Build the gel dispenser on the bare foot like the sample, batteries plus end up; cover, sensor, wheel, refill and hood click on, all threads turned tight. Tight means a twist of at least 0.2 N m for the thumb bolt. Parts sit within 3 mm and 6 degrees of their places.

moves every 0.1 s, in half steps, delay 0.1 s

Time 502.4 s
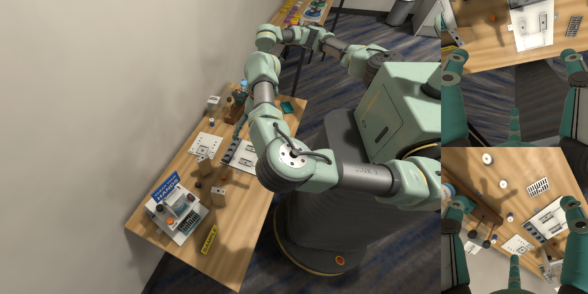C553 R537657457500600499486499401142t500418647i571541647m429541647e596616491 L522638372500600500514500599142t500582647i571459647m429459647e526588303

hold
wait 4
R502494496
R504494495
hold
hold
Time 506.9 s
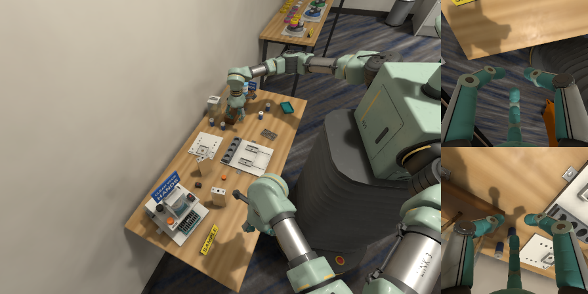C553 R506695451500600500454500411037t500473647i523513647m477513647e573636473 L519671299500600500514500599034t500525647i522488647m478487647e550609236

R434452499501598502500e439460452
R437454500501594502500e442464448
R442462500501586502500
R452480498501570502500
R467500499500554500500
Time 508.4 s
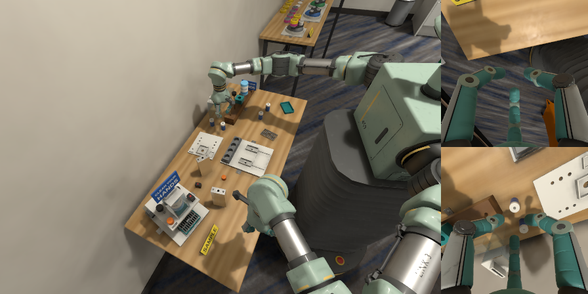C553 R488688451500600500402500483037t500473647i523513647m477513647e558629459 L519672299500600500514500599034t500525647i522488647m478487647e550610236

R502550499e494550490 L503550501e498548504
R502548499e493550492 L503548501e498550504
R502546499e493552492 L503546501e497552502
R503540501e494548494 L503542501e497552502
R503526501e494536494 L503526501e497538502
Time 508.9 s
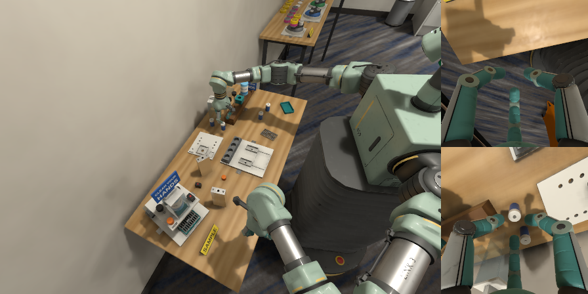C553 R488699451500600500402500483037t500473647i523513647m477513647e558639459 L519683299500600500514500599034t500525647i522488647m478487647e550619236

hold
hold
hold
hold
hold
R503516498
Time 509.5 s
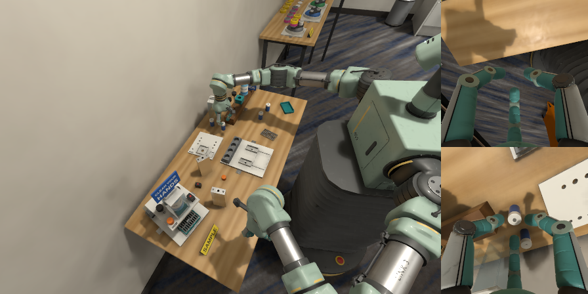C553 R488702451500600500402500483037t500473647i523513647m477513647e558643459 L520686299500600500514500599034t500525647i522488647m478487647e550624236

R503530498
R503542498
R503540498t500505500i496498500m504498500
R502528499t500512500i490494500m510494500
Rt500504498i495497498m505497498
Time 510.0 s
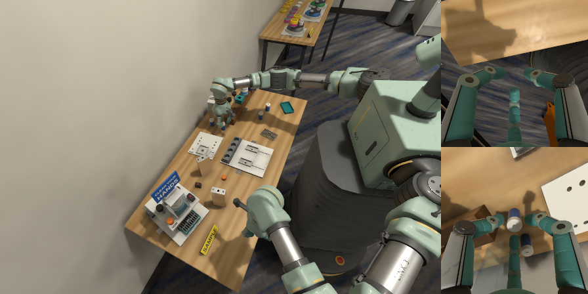C553 R488707451500600500402500483036t500474647i523513647m477513647e558646458 L519686299500600500514500599034t500525647i522488647m478487647e550624236

R503504501t500503500i498499500m502499500
Rt500503499i498499499m503499499
Rt500509497i490495496m510494496
Rt500514494i483490491m517490491
Rt500516493i481489489m519488489
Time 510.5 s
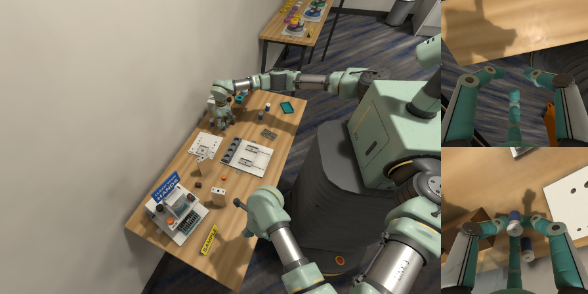C553 R488710451500600500402500483021t500482646i516510646m484510646e558648457 L520686299500600500514500599034t500525647i522488647m478487647e550624236

R503494501t500515493
R503476501t500510496i487493494m513492494
R504452495500496500500
R506426475500486500500
R508410447500476500500m514492493
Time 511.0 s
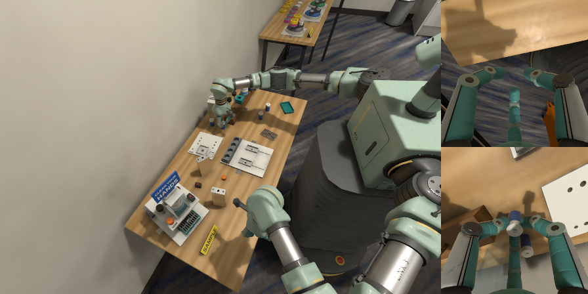C553 R488706450500600500402500482021t500483646i516509646m484509646e559646458 L519686299500600500514500599034t500525647i522488647m478487647e550624236

R512420402500466500500t500512494i486491492m516491491
R515438368500458500500t500513494i484490491m517490490
R519456343499452498500t500515493i482489490m519489489
R519462335499450498500
R520466333499450498500
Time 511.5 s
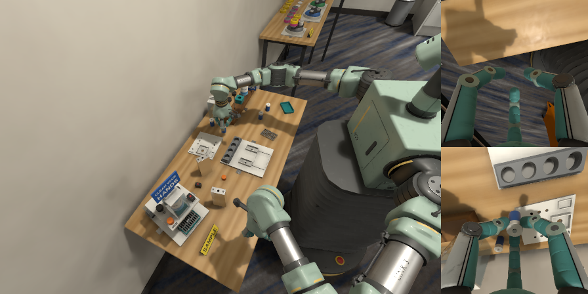C553 R490693428500600500410500457020t500483646i516509646m484509646e556639456 L520686299500600500514500599034t500525647i522488647m478487647e550624236

R520474337498452501500
R519502359498456501500 L503498501
R517536390498464501500
R511558433500474500500
R507560468
